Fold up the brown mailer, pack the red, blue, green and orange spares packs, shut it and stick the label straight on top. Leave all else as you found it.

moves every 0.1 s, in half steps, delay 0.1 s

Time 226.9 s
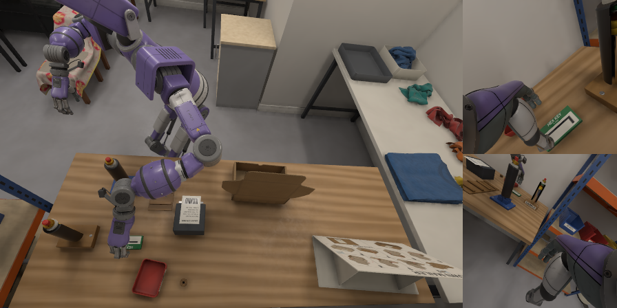C556 R334703439500600500495500400068t515505624i521588625m504588625r488588622e334660537 L425712293500600499506501600070t515496625i521411625m504411625r487410622e493652352

hold
hold
hold
L490530503500498500500
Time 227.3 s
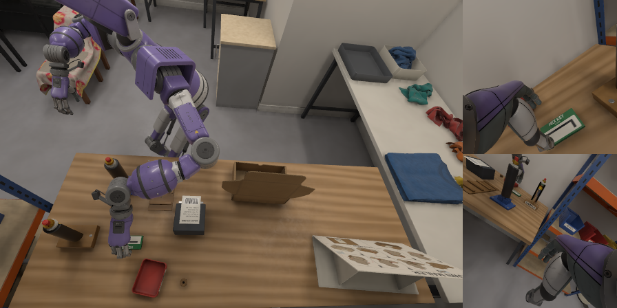C556 R334703439500600500495500400068t515505624i521588625m504588625r488588622e334660537 L425711293500600499499501600070t515496625i521411625m504411625r487410622e492653352

L480560503500494500500
L478578504
L486572501500496500500t500499499i500504500m500503500r500503500
L494556502t500493499i500509500m500509500r500509500
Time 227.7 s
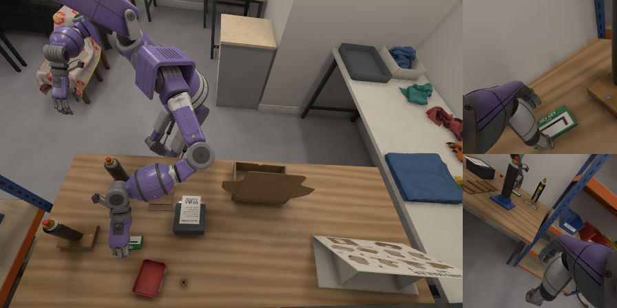C556 R334703439501600500495500400068t515505624i521588625m504588625r488588622e334660537 L421723293500600499496501600070t515495625i521411625m504411625r487410622e487664353

L498538501t500489500i500513500m500512500r500512500
L500516500t500487500i500512500m500512500r500512500
Lt500497500i500501500m500499500r500506500
Lt501491500i500501500m500499500r500504500
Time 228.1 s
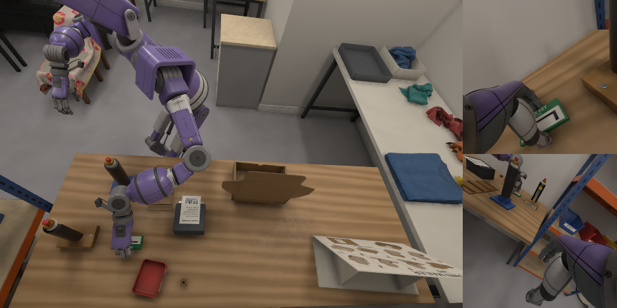C556 R334703439500600500495500400068t515505624i521588625m504588625r488588622e334660537 L421729294500600499495501600049t515488624i521425625m504424625r487423622e486666354

Lt501488499i500503500m500500499r500502500
L502506499499500498500t501487499i500505500m500503500
Lt501487499i500505499m500503500r500502500
Lt500487499i500506499m500503500
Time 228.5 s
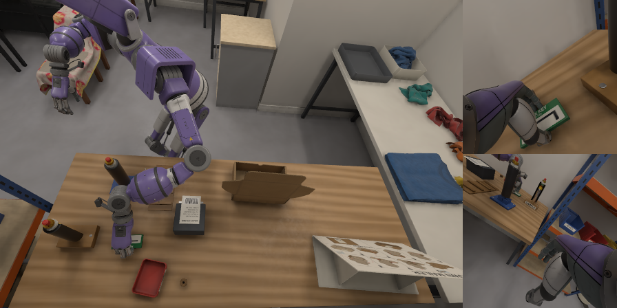C556 R334703439501600500495500400068t515505624i521588625m504588625r488588622e334660537 L421729294500600499495501600047t515485624i521424626m504423625r487424622e486666353

Lm500503500r500503499
Lt500487498i500506499
Lt500486498i500507499
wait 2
L504462505499504498500
L505420514499508496500
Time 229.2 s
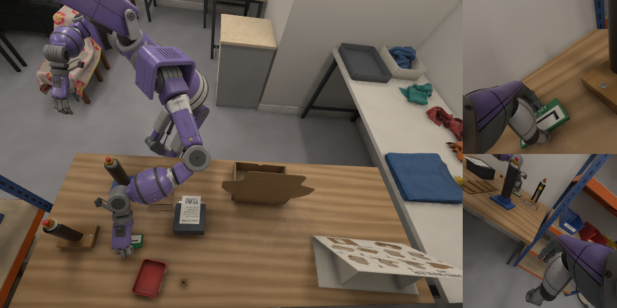C556 R334703439501600500495500400068t515505624i521588625m504588625r488588622e334660537 L421729294500600499495501600046t515485624i521425625m504424625r487425621e486666353

L487400530501518492500
L464408549503530488500e499462486
L450416557505534486500
L447420557505536486500
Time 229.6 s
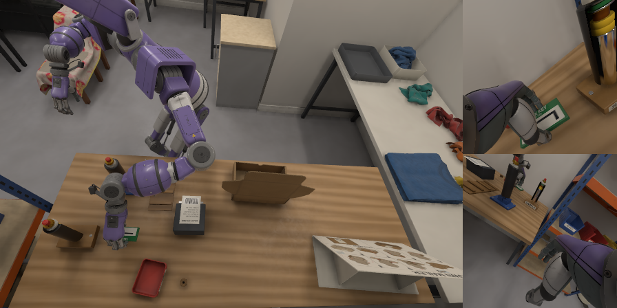C556 R334703439500600500495500400068t515505624i521588625m504588625r488588622e334660537 L418712300505600500508500600046t515485624i521425625m504424625r487425621e489658351

L444422559506536485500
L445426561506536488500
L441432564505538496500
L436438568505538504500
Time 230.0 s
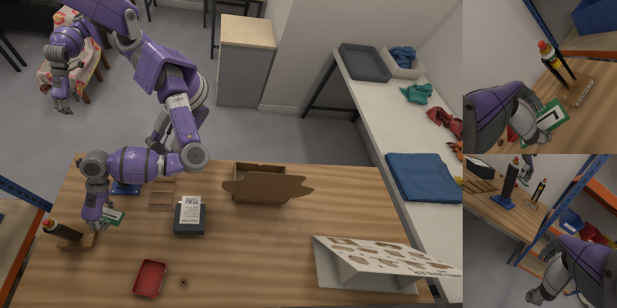C556 R334703439501600500495500400068t515505624i521588625m504588625r488588622e334660537 L406694314515599500537494593046t515485624i521425625m504424625r487425621e480657347

L433440570506536508500
L433444570506536508500
L435446571506538508500
L437448572506538508500e443500487
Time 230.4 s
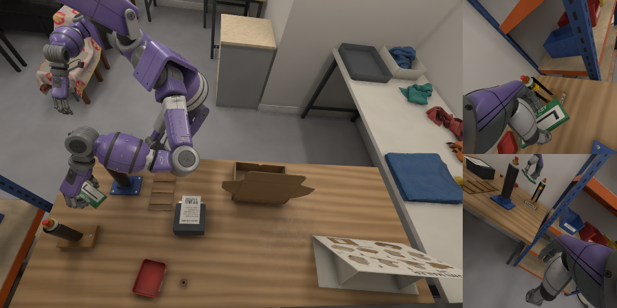C556 R334703439500600500495500400068t515505624i521588625m504588625r488588622e334660537 L391681329511599500561493579046t515485624i521425625m504424625r487425621e470659345

L443452580506536508500e446498488
L450460590503536508500
L459464595500536507500
L464468599500536507500
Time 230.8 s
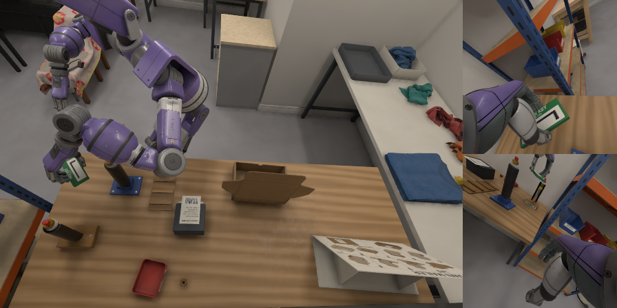C556 R334703439501600500495500400068t515505624i521588625m504588625r488588622e334661537 L381673344506600501578495563046t515485624i521425625m504424625r487425621e461659343

L465468601500536507500e451484494
L465470593500532507500e451478494
L479482558501520504500
hold
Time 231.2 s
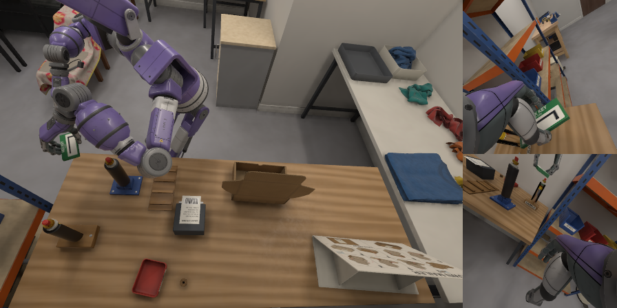C556 R334703439500600500495500400068t515505624i521588625m504588625r488588622e334660537 L372665366500600499592500539046t515485624i521425625m504424625r487425621e448657342

hold
L500500497503500500500t499487498m500503499r501502500
L500500500
hold
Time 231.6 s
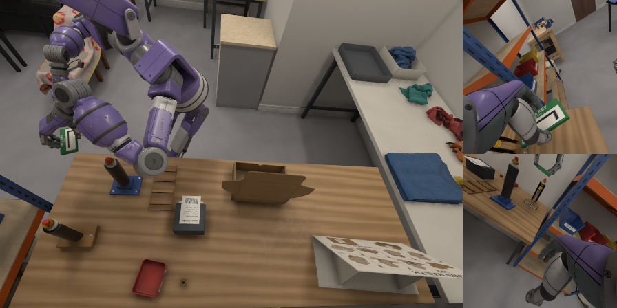C556 R334703439501600500495500400068t515505624i521588625m504588625r488588622e334660537 L372665367500600500593500537045t515485624i521425625m504424625r487425621e449657342

hold
hold
R500494500 L500494500
R499480498e498476501 L500478500498500501500e495486504
R499460498498500501500e498456501 L500458500e497470510
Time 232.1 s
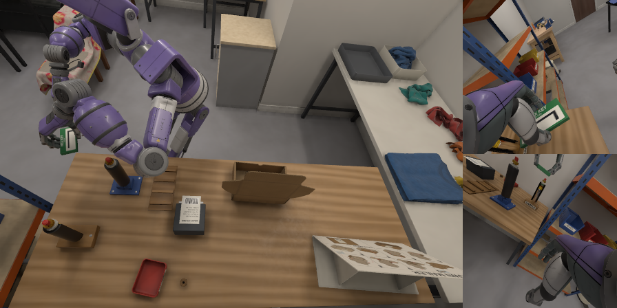C556 R334702439501600500495500400068t515505624i521588625m504588625r488588622e334659537 L372664367500600500593500537045t514485624i521425625m504424625r488424622e448656342

R497446500e501444502 L500444500498500501500e498456511
R500444500498500501500e501446502 L500442500e498454511
R500448500e503450500 L500448500e501456512
R500452500e504456499 L500454500e505456514
